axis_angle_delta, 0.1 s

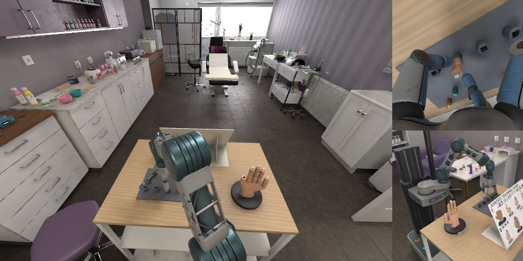R 461 374 75, 0 0 -100, 94 33 0, 32, tips 0 -25 157, 124 0 138, 0 25 157, -124 0 139. Base. Camera 27 173 752, 80 9 -59, 11 -99 0

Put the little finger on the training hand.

position: 0.0 -0.1 0.0; gripper: 1.8; thumb: 0.0 0.9 0.0; index: 0.0 0.0 0.0; middle: 0.0 -0.9 0.0; ring: 0.0 0.0 0.0
base: 0.0 0.0 0.0
